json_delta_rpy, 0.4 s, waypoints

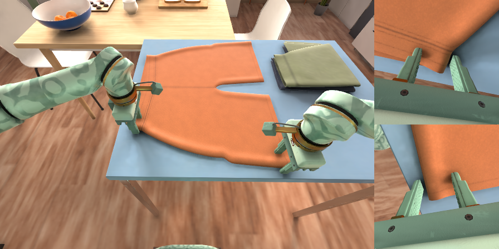R 386 -263 14, 3 0 -100, 100 -2 3, 47. L 510 159 18, 4 -1 -100, -100 0 -4, 47. Base. Head 0 55. Camera 185 0 474, 57 0 -82, 0 -100 0

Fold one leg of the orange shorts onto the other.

{"right": {"position": {"x": 0.4, "y": 0.0, "z": -3.0}, "rotation": {"roll": 0.0, "pitch": 0.1, "yaw": 0.0}}, "left": {"position": {"x": 1.0, "y": 0.1, "z": -4.6}}, "base": {"forward": 0.0, "left": -0.1, "turn_left": 0.0}}
